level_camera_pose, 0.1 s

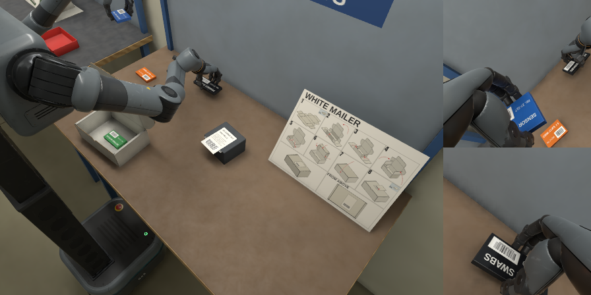R -70 897 1101, 1 100 3, 68 -3 73, 50, tips 16 10 124, 26 76 125, 6 77 124, -15 77 121. L -399 606 1162, 1 100 0, -84 1 -54, 53, tips 17 -11 123, 27 -81 125, 6 -81 124, -16 -81 121. Base. Camera 1811, 0 78 63, 100 0 0
R483724525501600503568497573050t500500500i500500500m500500500r500500500 L400651541501600500416501446053t500500500i500500500m500500500r500500500 B500500500

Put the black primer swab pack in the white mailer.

R483715524501600503568497574036t501511500i500494499m500497499r500499500 L400651540501600500416501446039t501489499i500505499m500504499r500502500
